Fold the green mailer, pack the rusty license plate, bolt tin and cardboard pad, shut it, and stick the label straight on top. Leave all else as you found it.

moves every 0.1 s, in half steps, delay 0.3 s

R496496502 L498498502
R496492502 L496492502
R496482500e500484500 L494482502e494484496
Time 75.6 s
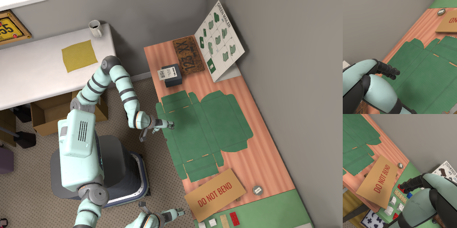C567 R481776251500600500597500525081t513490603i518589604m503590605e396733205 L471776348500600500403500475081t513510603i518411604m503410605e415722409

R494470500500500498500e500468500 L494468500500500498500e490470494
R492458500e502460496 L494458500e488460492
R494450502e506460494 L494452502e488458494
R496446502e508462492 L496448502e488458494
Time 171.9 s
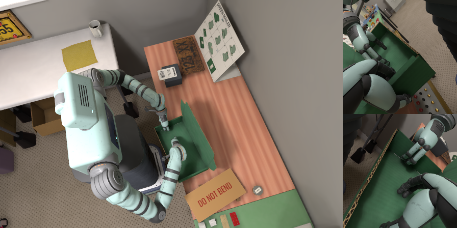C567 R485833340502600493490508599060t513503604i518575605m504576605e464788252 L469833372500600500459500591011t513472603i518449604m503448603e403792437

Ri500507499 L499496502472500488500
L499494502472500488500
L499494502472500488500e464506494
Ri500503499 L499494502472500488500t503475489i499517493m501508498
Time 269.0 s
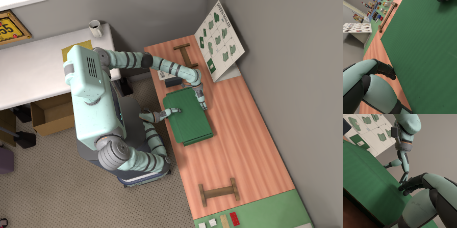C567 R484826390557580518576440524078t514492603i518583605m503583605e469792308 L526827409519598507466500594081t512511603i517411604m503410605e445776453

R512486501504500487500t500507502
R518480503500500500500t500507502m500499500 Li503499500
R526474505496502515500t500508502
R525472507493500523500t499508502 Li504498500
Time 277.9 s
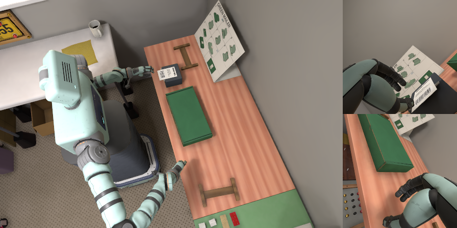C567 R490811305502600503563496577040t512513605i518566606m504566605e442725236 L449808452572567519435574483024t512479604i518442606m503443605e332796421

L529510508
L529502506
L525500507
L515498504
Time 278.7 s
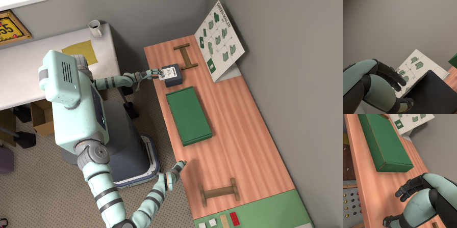C567 R490811305502600503563496577040t512513605i518566606m504566605e442725236 L461818455581555520447584487024t512479604i518442606m503443605e343800428

L499498502t500495500i500506500
Lt500496500m500505500
Lt500496500i500504500m500505500
Lt500496500i500505500m500505500
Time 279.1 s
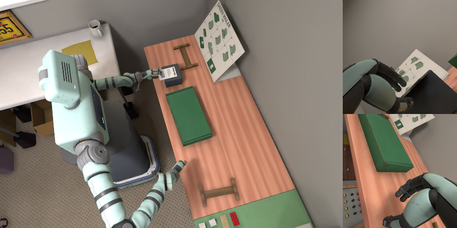C567 R490811305502600503563496577040t512513605i518566606m504566605e442725236 L460818455581555521447584487019t513477604i518445605m503444605e343800428

Lt500496500i500505500m500505500
Lt500496500i500505500m500505500
Lt500496500i500506500m500505500
Lt500495500m500505500
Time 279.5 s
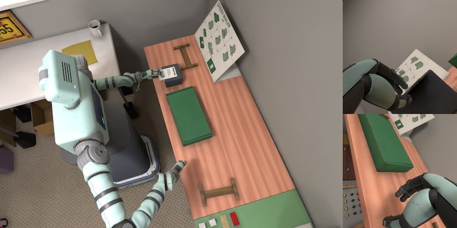C567 R490811305502600503563496577040t512513605i518566606m504566605e442725236 L461818455581555521447584487009t513472604i518451605m503451605e343800428

Lt500497499i500502499m500501499
Lt501493497i499504497m501502498
Lt501489495i499507496m501504497
Lt501488496
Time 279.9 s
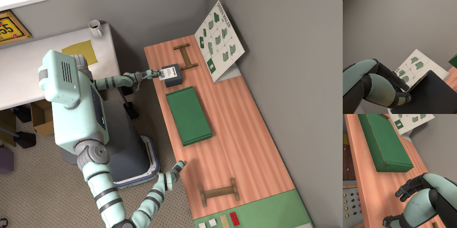C567 R490811305502600503563496577040t512513605i518566606m504566605e442725236 L460817455581555521447584487002t513469605i518455606m503454606e343800428

Lt501490497
Lt501491497
Lm500505498
hold
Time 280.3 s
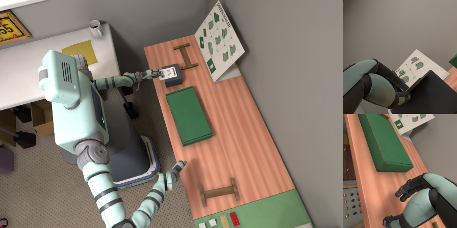C567 R490811305502600503563496577040t512513605i518566606m504566605e442725236 L460817455581555521447584487000t513467604i517455605m504454605e343800428

hold
L501502502
hold
hold
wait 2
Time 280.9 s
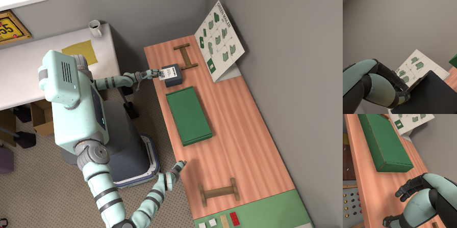C567 R490811305502600503563496577040t512513605i518566606m504566605e442725236 L461817455581554521447584487000t513467604i517455605m503454605e343800429

hold
Le499496518
Le497492532
Le496490536
Le499488541
L502500501e500484552
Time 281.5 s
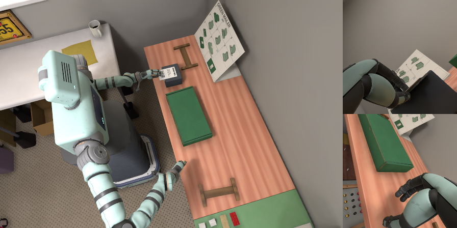C567 R490811305502600503563496577040t512513605i518566606m504566605e442725236 L461817455581554521447584487000t513467604i517456605m503454605e342800430

Le502478565
Le509470577
L502498501e512468572
L501490502
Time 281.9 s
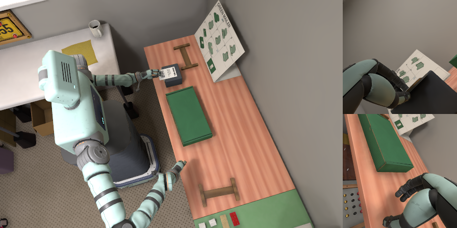C567 R489811305502600503563496577040t512513605i518566606m504566605e442725236 L461817455581554521447584487000t513467604i517456605m503454605e342796443

L503480503
L506470502
L510464503
L512458503499500502500
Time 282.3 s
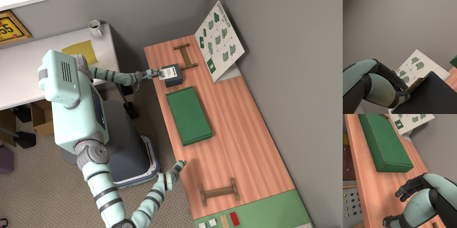C567 R490810305502600503563496577040t512513605i518566606m504566605e442725236 L461816455581555521447584487000t513466604i517456605m503455605e343792452

L513452504499500504500
L517446505499500504500
L515440506499500504500
L509436505498500506500
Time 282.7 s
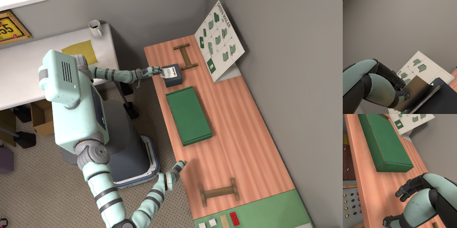C567 R490811305502600503563496577040t512513605i518566606m504566605e442725236 L463809455580556521446583486000t513465603i517457605m504456605e343792451

L503438497498500506500
L499444483498500506500
L503456470503500505500
L516476459505500504500
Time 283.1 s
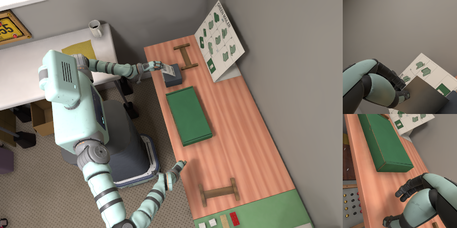C567 R490811305502600503563496577040t512513605i518566606m504566605e442725236 L466795456578560520442580486000t513465603i517457605m504456605e348784465

L528492448506502502500
L535500437
L541502429502500501500e563550456
L547502418502500501500e571554441
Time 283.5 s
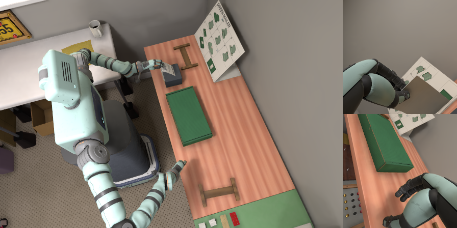C567 R490810305502600503563496577040t512513605i518566606m504566605e442725236 L468789450576562521439578487000t513465603i517457605m504456605e353782469

L548500414e572546438
L546498420e567536440
L543500425502500501500e560528442
L540500426e559522440
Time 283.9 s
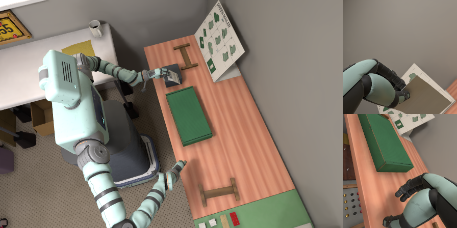C567 R490811305502600503563496577040t512513605i518566606m504566605e442725236 L477790434575562522439578489000t513465603i517457605m504456605e367793460

L543500425e558518438
L547502418502502501500e559512432
L547502418e563504439
L540500426e566490465
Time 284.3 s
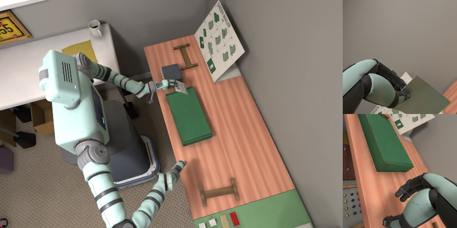C567 R490811305502600503563496577040t512513605i518566606m504566605e442725236 L489790415575562524439578490000t513465603i517457605m504456605e384800442

L533502437e569480485
L531502442e569474491
L526502453e561474491
L511500476502502501500e533484495
